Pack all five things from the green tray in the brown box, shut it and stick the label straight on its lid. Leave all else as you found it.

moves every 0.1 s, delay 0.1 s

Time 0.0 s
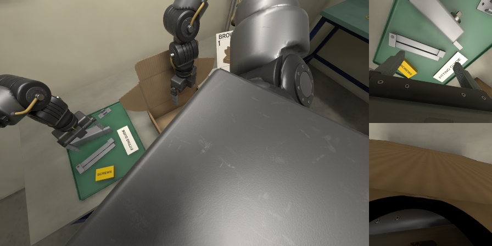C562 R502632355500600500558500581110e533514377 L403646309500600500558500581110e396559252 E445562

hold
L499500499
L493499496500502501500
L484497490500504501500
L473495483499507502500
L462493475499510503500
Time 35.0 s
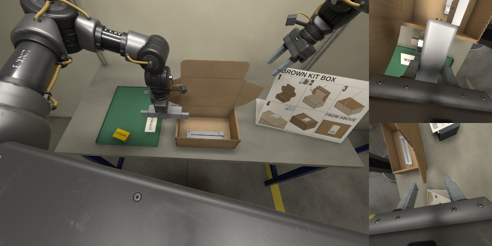C559 R587597370458591502505500600061e608525302 L480640347500600504494504400044e429546346 E514559

L560496497
L558496497
L558496497e557493491
L558496496e560488486
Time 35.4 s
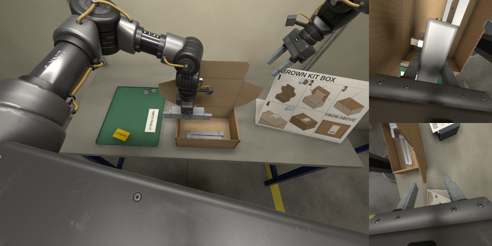C559 R587598370458591502505500600061e608525303 L508640346500600504494504400044e453547346 E514559

L554495497e554492484
L535495497
L511496499
hold
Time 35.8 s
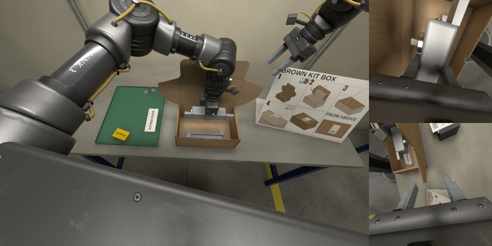C559 R587597370458591502505500600061e607525303 L529639345500600504494504400044e474544341 E514559

hold
L498496499
hold
L502505503
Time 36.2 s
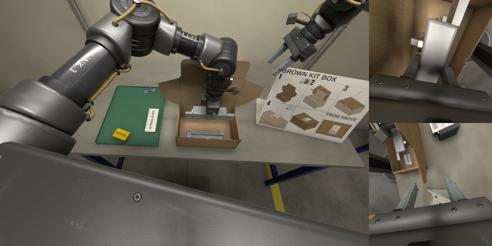C559 R587597370458591502505500600061e608525302 L530639345501600504494504400044e475544340 E514559

L501521510
L499535512500499500500
L498542507
L499543502
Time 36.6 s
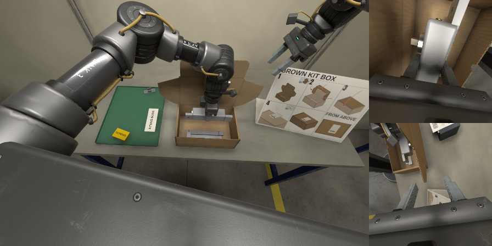C559 R587597370458591502505500600061e608525303 L530648349500600504494504400044e475551340 E514559

L499542499
L500534498e508526494
L500524497e507517495
L499515499501500500512e504509496
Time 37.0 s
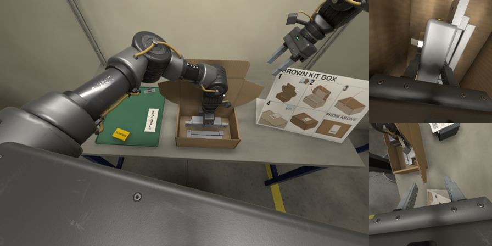C559 R587597370458591502505500600061e608525302 L530667349500600504495504400044e478565338 E514559

hold
hold
hold
hold
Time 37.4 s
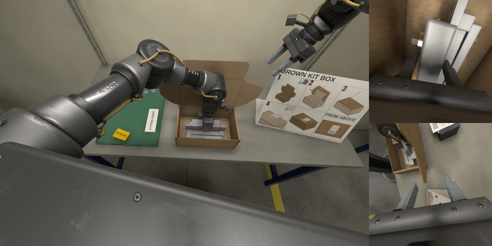C559 R587597370458591502505500600061e608525303 L530671349500600505495505400056e480568337 E514559

hold
hold
hold
L499501500
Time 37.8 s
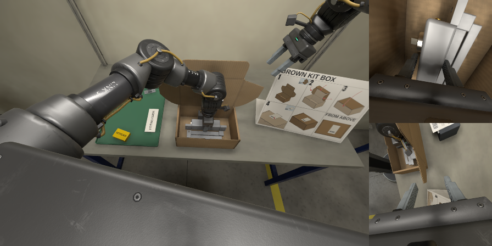C559 R587597370458591502505500600061e608525303 L530672349500600505495505400056e479568337 E514559

hold
hold
hold
L499477499
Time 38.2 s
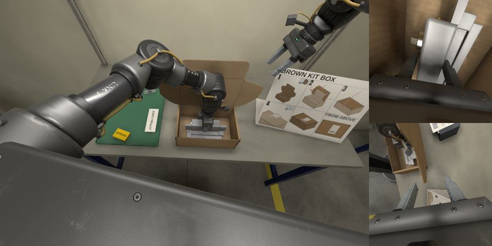C559 R587597370458591502505500600061e608525303 L529672349500600505495505400056e479568337 E514559

L499453498
L499440498500501500500
L495443496499502500527e487457508
L480455492499506500500
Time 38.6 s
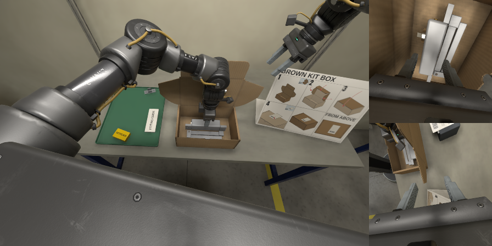C559 R587597370458591502505500600061e608525303 L529653348501600505494505400056e476557340 E514559

L463469487499510501500
L451484485499514501500
L445494484499516501500
L443500483499516501500e450492508
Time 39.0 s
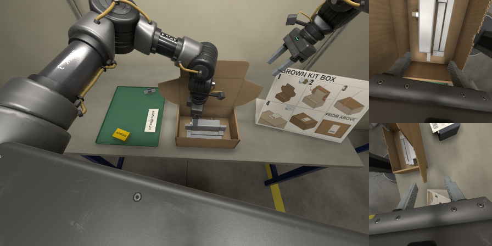C559 R587597370458591502505500600061e608525303 L513642343501600504478504403083e462545345 E514559

L444500482499516501500e452491505
L444500482499516501500
L444499482499516501500
L444500483499517501500
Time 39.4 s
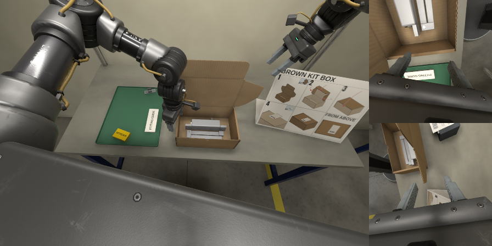C559 R587597370458591502505500600061e608525303 L493642337501600504458504409083e441542347 E514559

L444500485500518500500
L450500490499519500500
L456500495499520501500e456498489
L465500502499520501500e464496489
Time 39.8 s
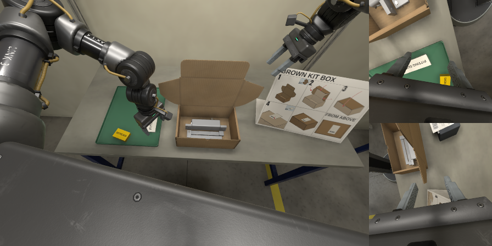C559 R587597370458591502505500600061e608525303 L470642331502600503436503423083e419542345 E514559

L473500507500520501500
L481499514500519501500
L486500518499519501500
L493500523499520501500
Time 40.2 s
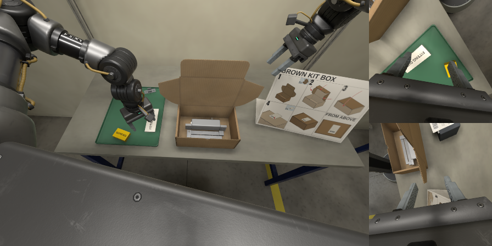C559 R587597370458591502505500600061e608525303 L457642335501600502415502448083e405541341 E514559

L499500526500521501500
L503500529500520501500
L505502530500520500500
L506506531500520500500e513500505
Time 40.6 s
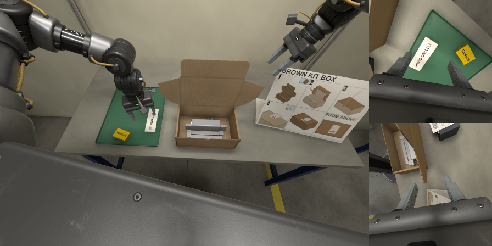C559 R587597370458591502505500600061e608525303 L456642346500600501403500475083e405541340 E514559

L505513530500519501500
L504528525500516500500e513522506
L502540518500512500500e509536505
L500529510501507500500
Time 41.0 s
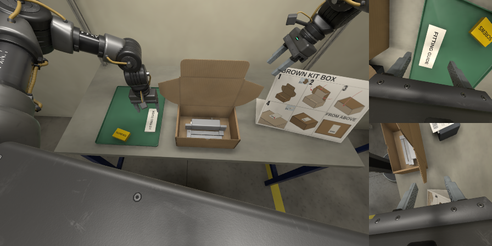C559 R587597370458591502505500600061e608524303 L458650358500600499400500500083e410544343 E514559

L500510503501502500500
hold
hold
L500500499
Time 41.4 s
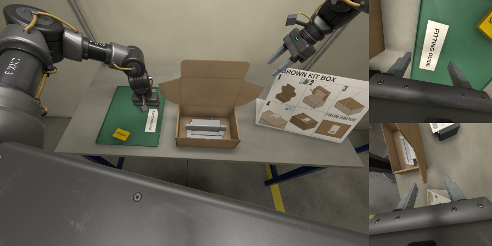C559 R587597370458591502505500600061e608525303 L459656359500600500400500504083e412551343 E514559

hold
L500501501
hold
hold
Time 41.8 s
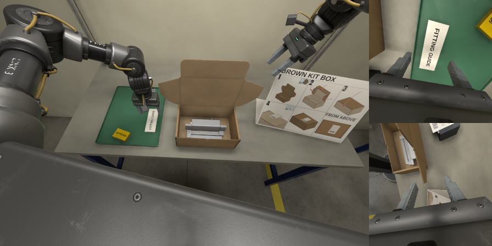C559 R587597370458591502505500600061e608525303 L459656359500600500400500504083e412551343 E514559

L500500499
hold
hold
L496515501500500500493
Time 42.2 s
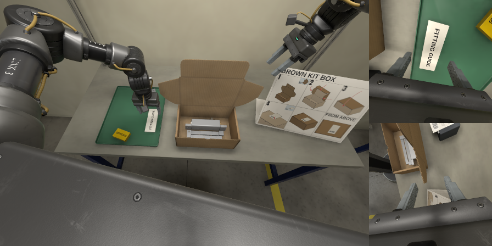C559 R587597370458591502505500600061e608525303 L459656359500600500400500504083e412551343 E514559

L492530501
L493536500
L497532501
L500525500
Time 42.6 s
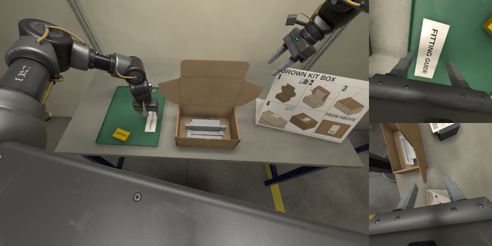C559 R587597370458591502505500600061e608525303 L457668360500600500400500504076e412558343 E514559

L501518499
L500510499
hold
hold
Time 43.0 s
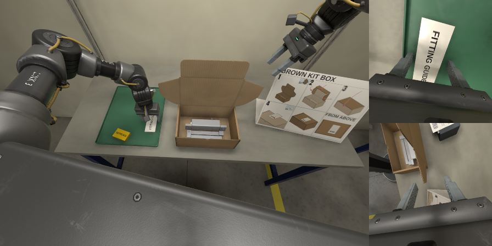C559 R587597370458591502505500600061e608525303 L456675360500600500400500504076e414564343 E514559

L500500500500500500460
L500500500500500500460
L500500500500500500460
hold
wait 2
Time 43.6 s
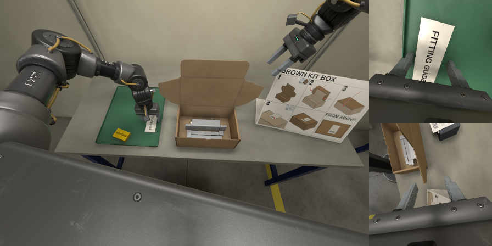C559 R587597370458591502505500600061e608525303 L456675360500600500400500504076e414564343 E514559

hold
L500501500500500500460
L500501500500500500460
L500501500500500500490
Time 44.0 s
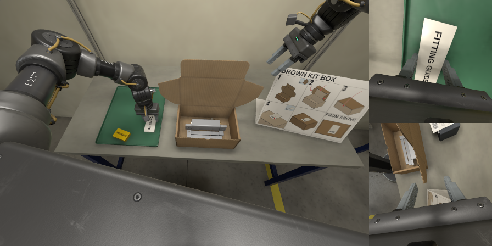C559 R587597370458591502505500600061e608525303 L456675360500600500400500504055e414564343 E514559

L500501500500500500490
L500501500500500500490
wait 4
L500486500
L500469500
L500453500
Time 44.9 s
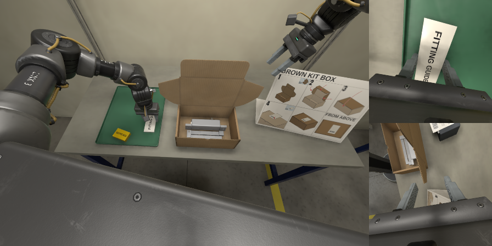C559 R587597370458591502505500600061e608525303 L456673359500600500400500504055e413563343 E514559

L500447496500502500500
L496448486500506501500
L492455475500511501500
L490471465499516501500
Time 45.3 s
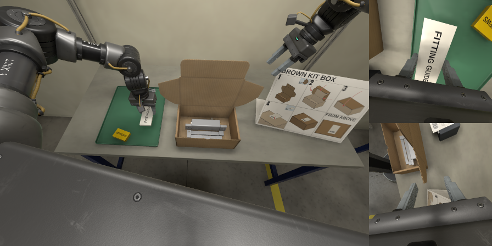C559 R587597370458591502505500600061e608525303 L456652357500600501400500508055e407550342 E514559

L491486462499519501500
L499495467500520501500
L510497475500521500500
L520498483500521501500e522496509
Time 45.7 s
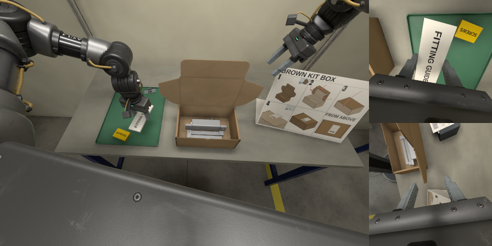C559 R587597370458591502505500600061e608525303 L453644343499600502406499533055e402544339 E514559

L528499489500520501500e531496512
L534499494500519500500e534498511
L538500497500520500500e538500511
L541499501500520500500e543499510
